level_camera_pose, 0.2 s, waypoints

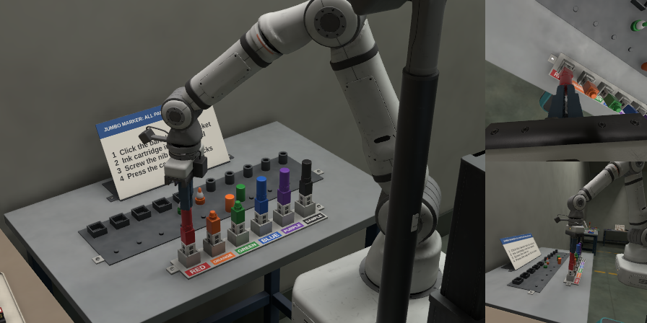R -127 878 1364, -1 100 0, 31 0 95, 4. Base. Camera 1036, 0 49 87, 100 1 0
R468719591499600500531500595004 B500500500

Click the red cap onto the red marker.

R468718591500600500531500595007
